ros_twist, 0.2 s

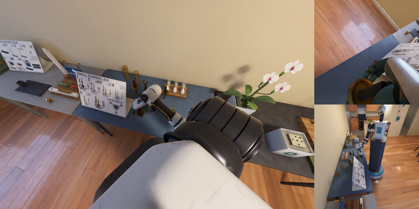R 387 -223 871, 0 0 -100, 60 80 0, 68, tips 15 5 124, 24 88 126, 6 88 125, -10 40 65, -21 39 59. Base. Head -44 57. Camera 40 -53 1547, 39 -38 -84, -70 -72 0

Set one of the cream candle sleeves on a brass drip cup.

twist: {linear: {x: 0.004, y: -0.001, z: -0.002}, angular: {x: 0.00, y: 0.00, z: 0.00}}
gripper: {position: 0.069}
thumb: {thumb_x: 0.000, thumb_y: 0.000, thumb_z: 0.000}
index: {index_x: 0.000, index_y: 0.000, index_z: 0.000}
middle: {middle_x: 0.000, middle_y: 0.000, middle_z: 0.000}
ring: {ring_x: 0.000, ring_y: 0.000, ring_z: 0.000}
little: {little_x: 0.000, little_y: 0.000, little_z: 0.000}
cmd_vel: {linear: {x: 0.000, y: 0.000}, angular: {z: 0.00}}
head: {pan: 0.00, tilt: 0.00}
